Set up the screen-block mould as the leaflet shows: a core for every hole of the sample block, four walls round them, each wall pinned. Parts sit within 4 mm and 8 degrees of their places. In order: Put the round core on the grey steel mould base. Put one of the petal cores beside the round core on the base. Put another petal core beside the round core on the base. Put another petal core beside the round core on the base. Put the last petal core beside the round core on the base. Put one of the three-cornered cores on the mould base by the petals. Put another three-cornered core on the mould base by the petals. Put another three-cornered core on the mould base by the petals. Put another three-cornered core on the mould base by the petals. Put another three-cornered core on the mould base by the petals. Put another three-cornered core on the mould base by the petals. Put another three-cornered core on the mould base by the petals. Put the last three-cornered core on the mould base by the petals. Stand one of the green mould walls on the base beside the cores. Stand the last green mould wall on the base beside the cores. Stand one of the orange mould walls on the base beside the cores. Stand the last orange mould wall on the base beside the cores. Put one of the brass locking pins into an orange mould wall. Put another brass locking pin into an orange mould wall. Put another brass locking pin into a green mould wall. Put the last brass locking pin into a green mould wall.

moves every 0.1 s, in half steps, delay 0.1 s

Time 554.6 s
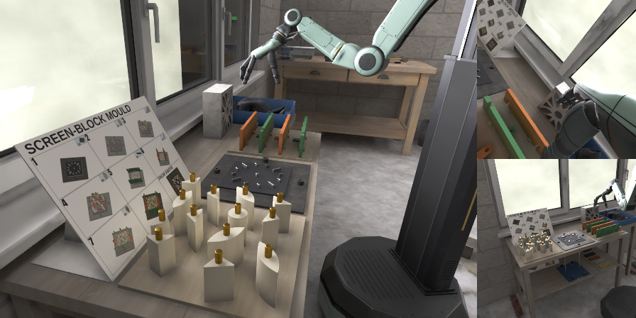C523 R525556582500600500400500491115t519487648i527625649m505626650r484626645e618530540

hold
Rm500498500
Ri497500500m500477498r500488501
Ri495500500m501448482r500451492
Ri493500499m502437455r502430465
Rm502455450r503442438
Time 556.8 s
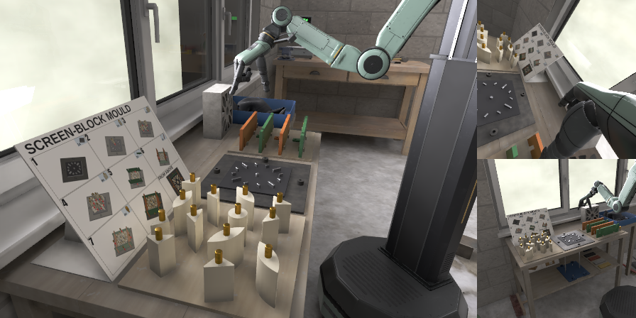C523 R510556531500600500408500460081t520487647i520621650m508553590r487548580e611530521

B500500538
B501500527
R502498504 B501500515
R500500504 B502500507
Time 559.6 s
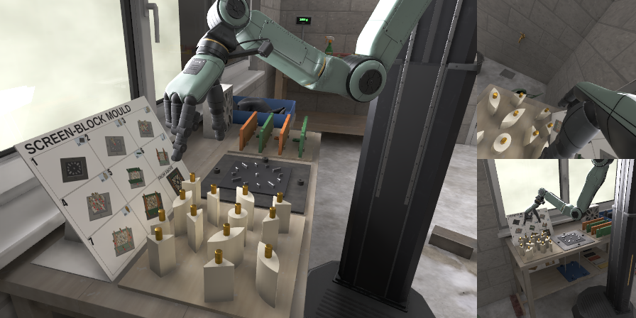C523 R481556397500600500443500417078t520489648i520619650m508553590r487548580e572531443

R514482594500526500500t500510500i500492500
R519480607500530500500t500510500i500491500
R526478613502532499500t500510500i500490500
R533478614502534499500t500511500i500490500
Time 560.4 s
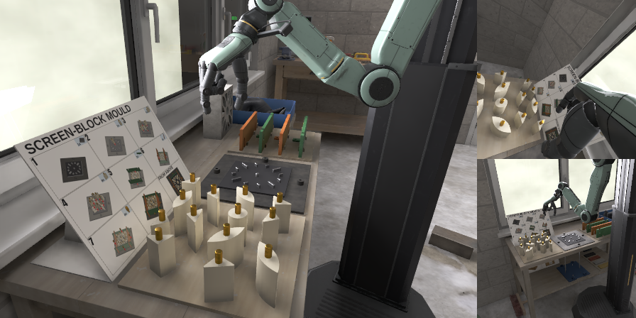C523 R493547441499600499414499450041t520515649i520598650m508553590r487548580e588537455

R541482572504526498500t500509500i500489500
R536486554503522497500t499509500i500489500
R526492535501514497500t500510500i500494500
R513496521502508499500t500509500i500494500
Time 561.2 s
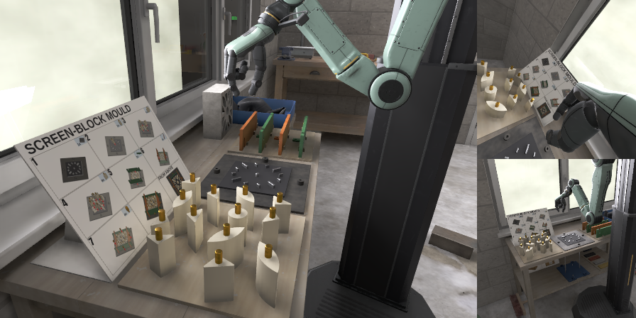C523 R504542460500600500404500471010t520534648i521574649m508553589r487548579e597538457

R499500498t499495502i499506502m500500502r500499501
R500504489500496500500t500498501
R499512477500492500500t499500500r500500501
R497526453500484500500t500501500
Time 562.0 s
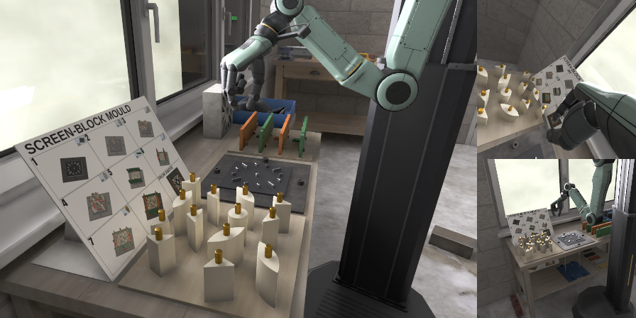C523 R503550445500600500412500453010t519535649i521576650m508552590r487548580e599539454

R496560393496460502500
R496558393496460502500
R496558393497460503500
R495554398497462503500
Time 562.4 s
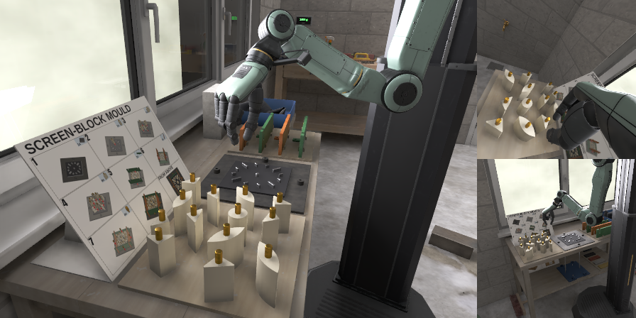C523 R502563422500600500429500429009t519536649i521576650m508552590r487548580e599539452

R495550406496466502500
R497542421494470502500
R497532438496476502500
R498520460496484502500
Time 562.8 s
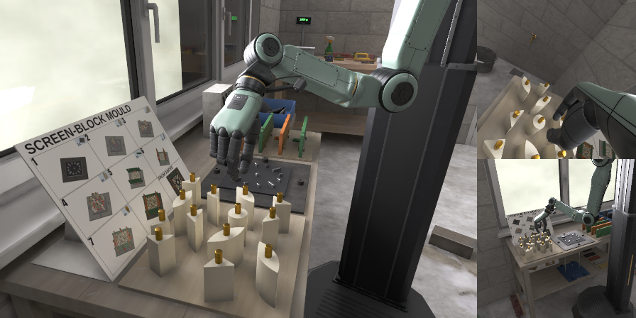C523 R501575402499600499450498413009t519536649i521576650m508552590r487548580e594538449

R499512477496492502500
R500506489498496501500
hold
hold
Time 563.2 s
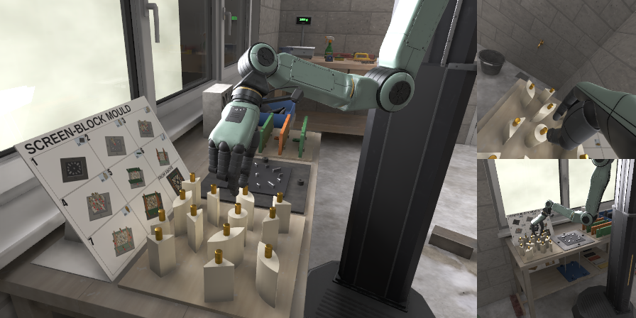C523 R501578395499600497458497409009t519536649i521576650m508552590r487548580e592537447

hold
R500512500
R498526501
R498544501
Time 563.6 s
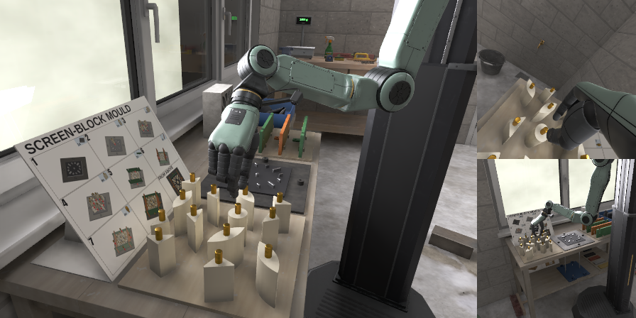C523 R501580395499600497458497409009t519536649i521576650m508552590r487548580e592537447

R498552501t500502500i500497500
R500544500t500506500i501494500
R500526500i501494500
R500512500t500505500i501494500
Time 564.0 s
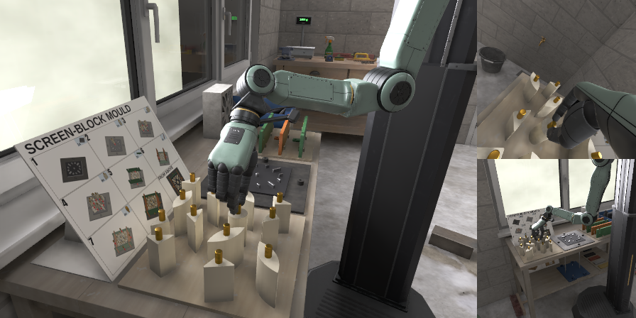C523 R500590395499600497458497409004t520539649i521572651m508552590r487548580e592537448

Rt500505500i501494500
Rt500503499i500496499
Rt501509497i501490496m500500497r500500498
Rt502516494i503484493m500499496r500500496
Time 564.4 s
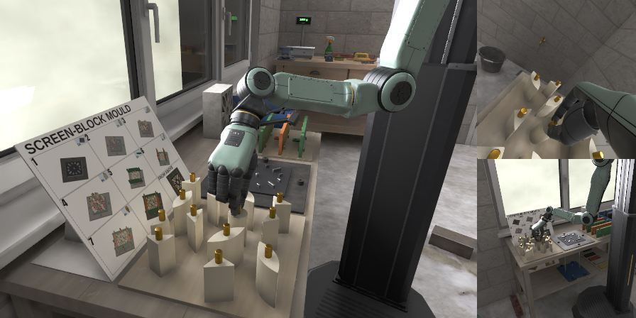C523 R500590395499600497458497409001t519541649i521569651m508552590r487548580e592537448

Rt502518494i503482493
Rt502518494m500500496r500500496
Rt501512496i502488496m500500496r500500497
R500498500t501508498i501492498m500500496r500500497
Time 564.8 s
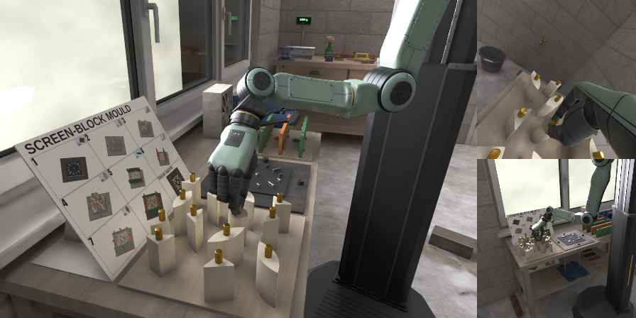C523 R500590395499600497458497409000t519542648i522568650m508552585r487549575e592538448

R500488500m500500496r500501497
R500474500t501507498m500500496r500501497
R500448500t501508498m500500496r500501497
R500424500
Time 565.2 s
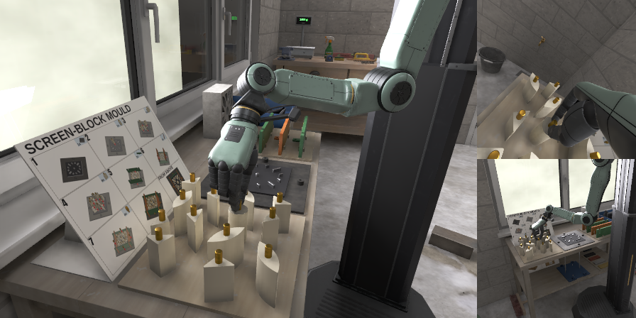C523 R500587395499600497458497409000t519542649i521569651m508552579r487549571e593538448

R500410500t501510497i502490496m500501498r500501498
R501406502t501512497i502488496m500501498r500501498
R503418516t501514495i502487495m500501498r500501498
R507436536499502498500t502516495i503485495m500501499r500501499
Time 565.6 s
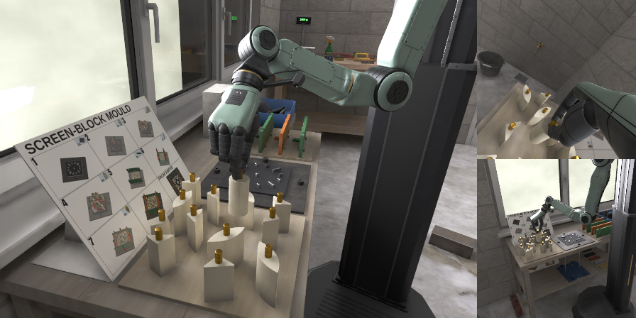C523 R501567396498600497458496409000t519542649i522568650m508553577r486551568e590537447

R513460566499512498500t502517494i503483493
R518478594499520498500t502517494i503482493
R523490614500528500500
R525498624500532500500
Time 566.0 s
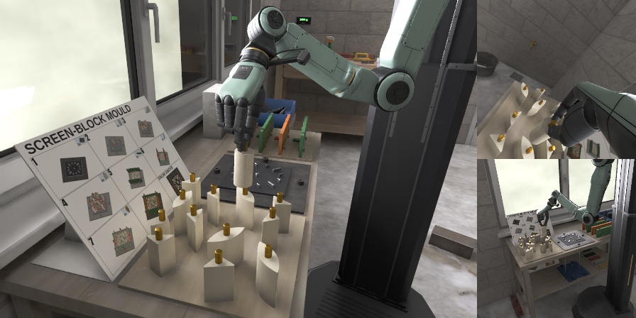C523 R504559412498600496448495415000t519542648i522568650m508554576r486551567e593538450

R526502628500534500500
R525500626502534499500
R525500626502534499500
R526502628502536499500
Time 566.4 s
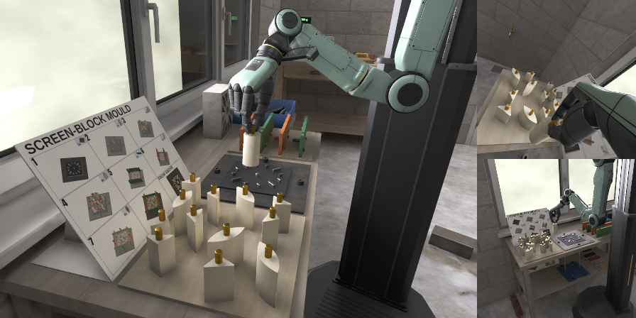C523 R509559440496600496428494431000t519542648i522568650m508554576r486551567e606539454

R525502626502536499500
R525502620502532499500
R522512608502528499500
R517526591504522498500
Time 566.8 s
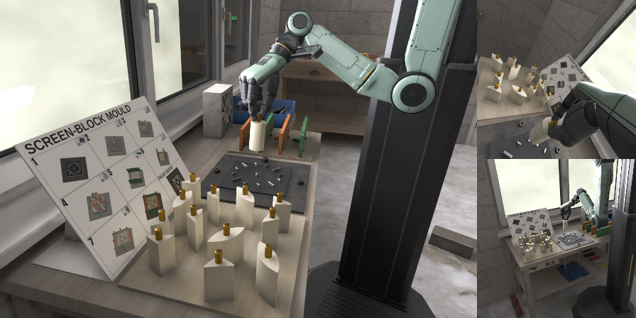C523 R515560467495600496413493451000t519542648i522568650m508554576r486551567e612540453

R512546558504512498500
R506562530
R503566512
R501558502
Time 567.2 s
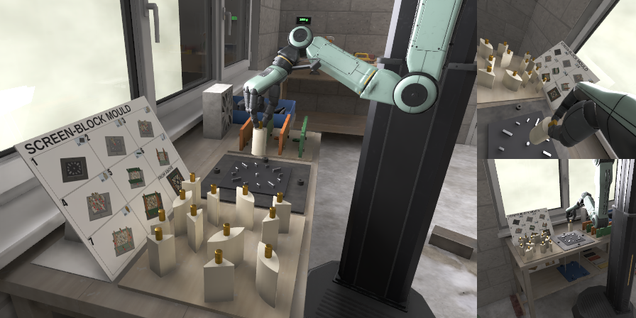C523 R517571478495600497410494458000t519542648i522568650m508554576r486551567e614540452

R500542500
R500526500
R502512499
hold
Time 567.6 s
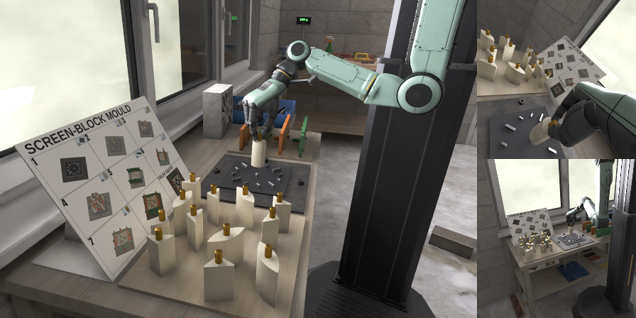C523 R517579478495600497410495457000t519542648i522568650m508554576r486551567e616540451

hold
hold
R498508501
R497516503t503518494
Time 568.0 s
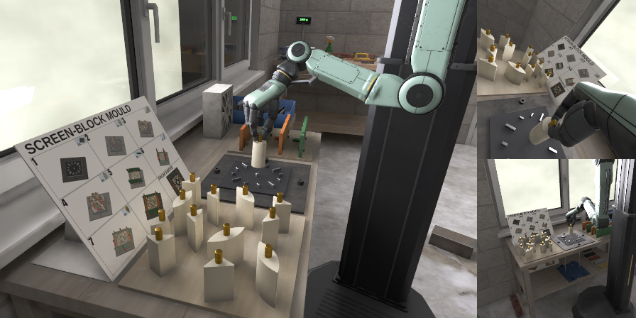C523 R517580478495600498410494458000t519542648i522568650m508554576r486551567e616540451

R497522503501500497500
R498524501
R500524500
R502520499
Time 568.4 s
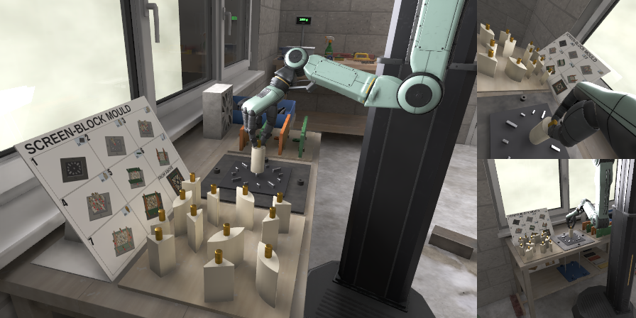C523 R517585478496600498410496458000t519542648i522568650m508554576r486551567e616540451

R502518499
R500514500
hold
hold
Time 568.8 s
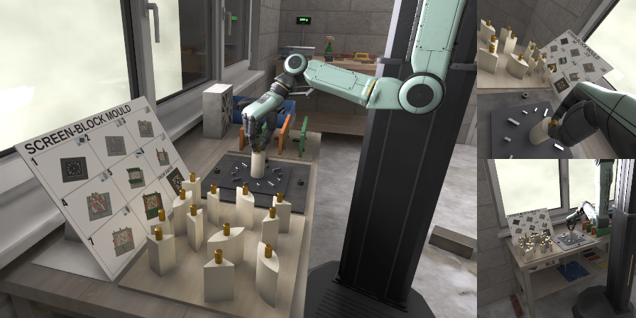C523 R517589478496600498410496458000t519542648i522568650m508554576r486551567e616540450

hold
R500502500t502513496i502487496
Rt501505499i501496499
Rt500499500i500500499
R500496500i500500499
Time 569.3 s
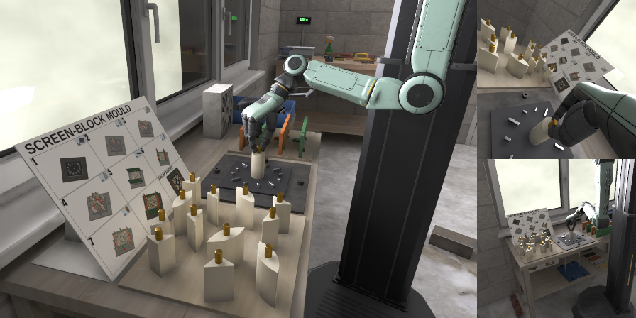C523 R517589478496600498410496458000t519542648i522569651m508554576r486551567e616540450

R500486500t500499500i500500499
R499472498i500501500
R499456492t500497499i499503500
R496446480500496500500t500495500i499507501m500499503r500499503
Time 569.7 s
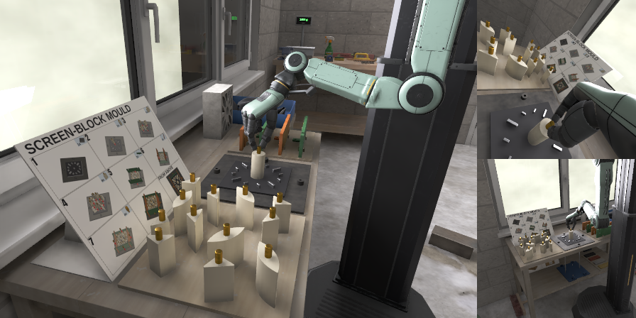C523 R517586478496600498410496458002t519540649i522570650m508554576r486551567e616540451

R490456452500488500500t500496500i499506500m500498505r500497507
R484472422500480500500m500499509r500497508
R478486396499472498500r500499507
R476498382499466498500m500501505r500500505
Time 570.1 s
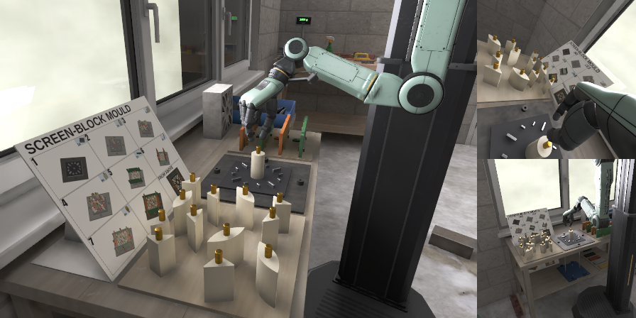C523 R514576468496600498413496450009t519536648i521576650m508552582r487548574e616540451

R474504378498462501500m500500503
R473504377498462501500m500500503r500500502
R473502377498462501500
R473502377496462502500m500500502
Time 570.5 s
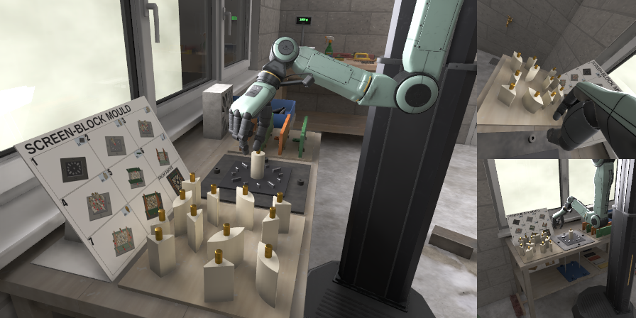C523 R509577442498600499430497429009t519536648i521577650m508552587r487548579e610540453

R473502377496462500500
R473504377497462499500
R473504377498462501500
R473502377496464502500
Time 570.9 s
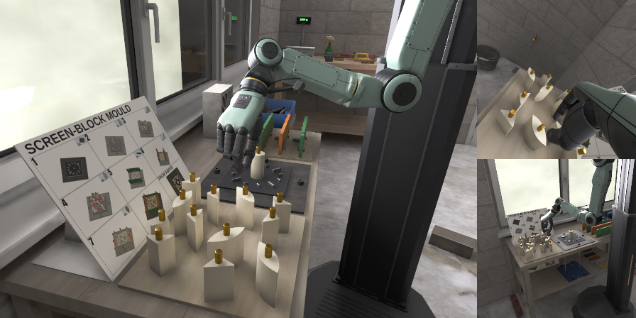C523 R503577415499600498453498412009t519536648i521577650m508552589r487549579e597538451

R476502382496466502500
R477502390498466501500
R480502406497472499500
R484500426497478499500
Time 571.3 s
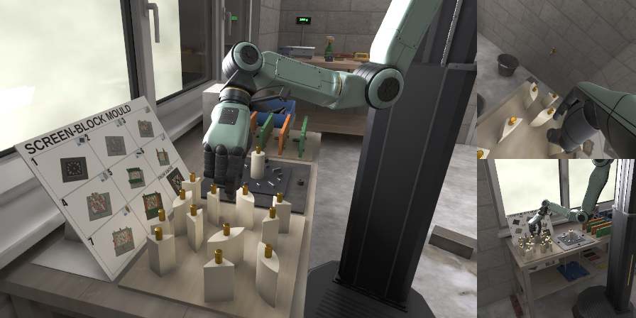C523 R498578389499600498478498402009t519536648i521577650m508552589r487549579e581534444

R489500453496484502500
R493500473496492502500
R499500487498496501500
hold
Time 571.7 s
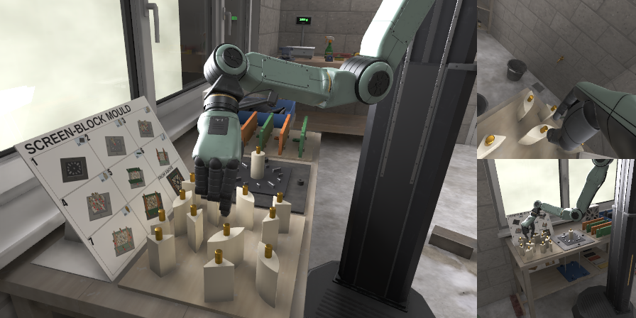C523 R495578377500600497491497401009t519536648i521577650m508552589r487549579e573531439

hold
hold
hold
R509500492500498500500
R524500481500494500500
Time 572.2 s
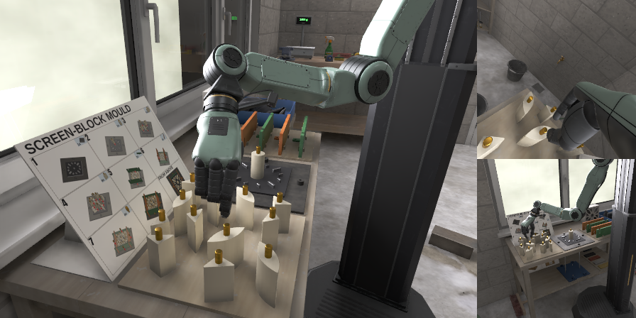C523 R495578376500600496491496400009t519536648i521577650m508552589r487549579e573531438

R545500463500488500500
R561500450500484500500
R563502449500484500500
R557502454500486500500
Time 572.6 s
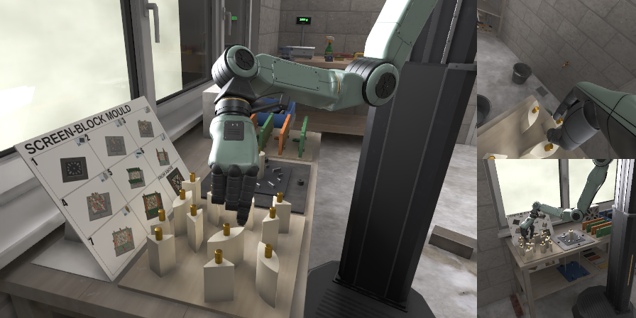C523 R504578369500600496500496400009t519536648i521577650m508552589r487549579e577532437

R541500468500488500500
R524500481499492498500
hold
R502500499
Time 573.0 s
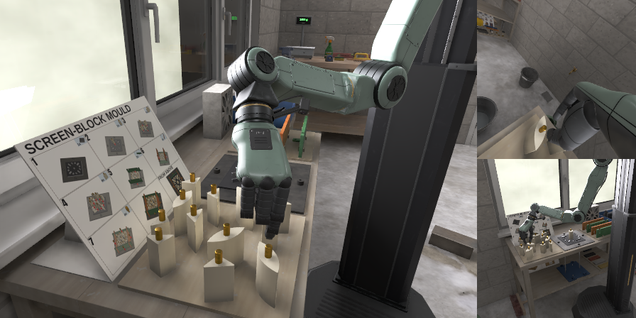C523 R513578361500600497508497400009t519536648i521577650m508552589r487549579e580533435

hold
hold
R500512500
R500526500
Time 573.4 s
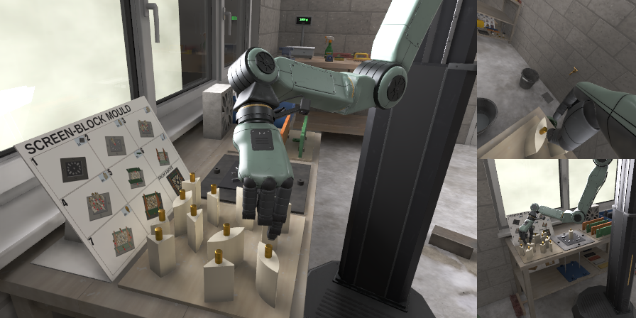C523 R513578361500600496509496400009t519536648i521577650m508552589r487549579e580533435

R502542499
R500550500t500501500
R500542500t500504500i500496500
R500526500
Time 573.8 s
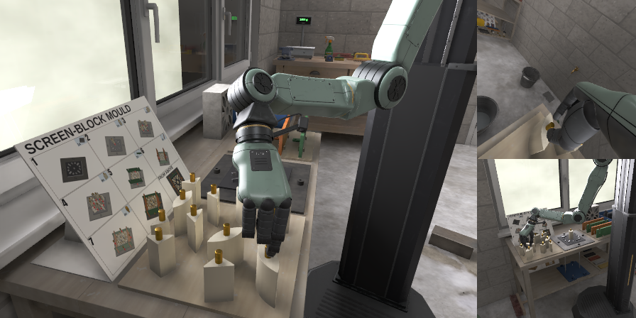C523 R514588361501600497509497400009t519536648i521577650m508552589r487549579e581533435

R500512500t500504500i500496500
Rt500504500i500496500
Ri500496500
Rt500504500i500496500
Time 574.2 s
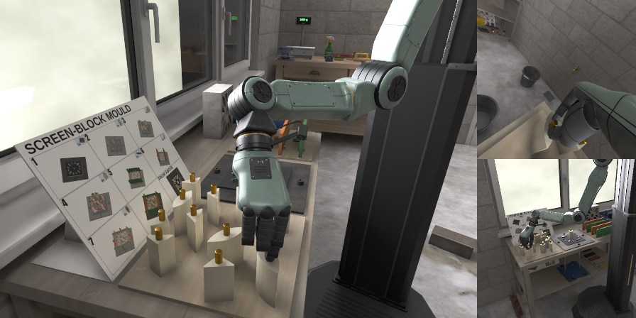C523 R514590361500600496509496400001t519541649i521571650m508552589r487549579e581533435

Rt500503499i500497499
Rt501509497i502491497m500500497r500500498
Rt502515494i503485494m500500496r500500496
Rt502517494i503484494
R500496500i502484494m500500496r500500497
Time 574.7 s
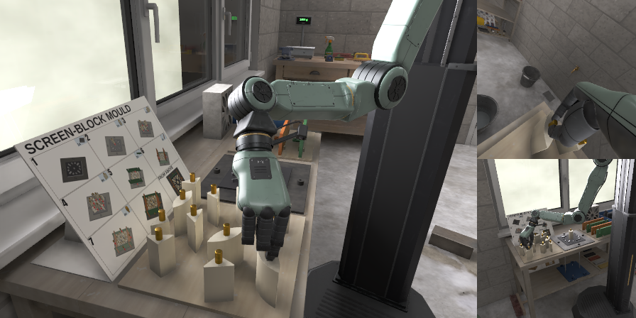C523 R514590361500600496508496400000t520543648i522569650m508552586r487549577e581533435

R500486500m500500496r500500497
R500470500m500500496r500500497
R500444500m500500496r500501497
R500420500m500500496r500501497
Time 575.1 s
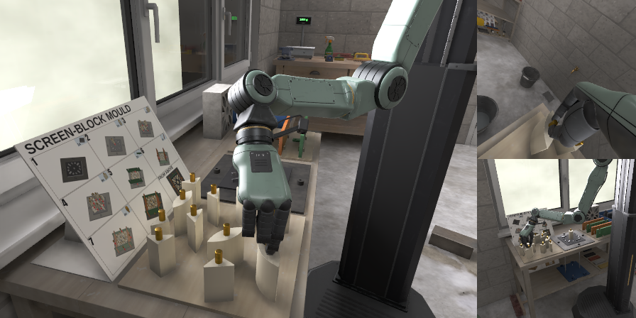C523 R514586361500600496508496400000t519543648i522569650m508553581r487549573e581533435

R500404500
R502400504m500501497r500501497
R504418524
R507442551502506499500
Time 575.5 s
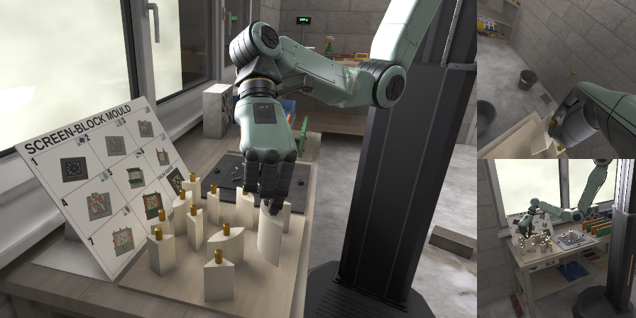C523 R514565362500600496508496400000t519543648i522569650m508553577r486550569e579532434

R513468586499520498500r500501499
R518486614499532498500
R523494630501542497500
R522498634502548499500
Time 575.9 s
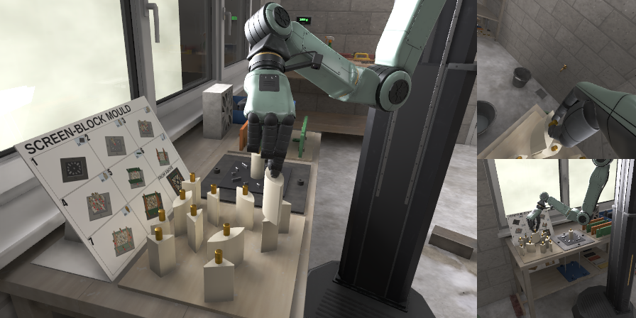C523 R517559382499600495491495401000t519543648i522569650m508554576r486551568e587536442

R522502634502552499500
R522502634502552499500
R520502635502550499500
R520500633502550499500
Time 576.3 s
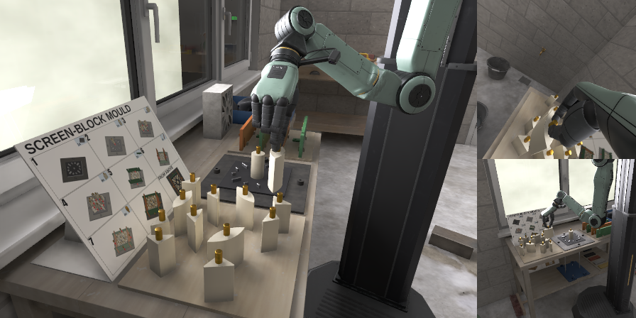C523 R522559412498600495454495412000t519543648i522569650m508554576r486551568e607540452

R520500628502550499500
R520502624503548501500
R521502620504546500500
R520500618504544498500
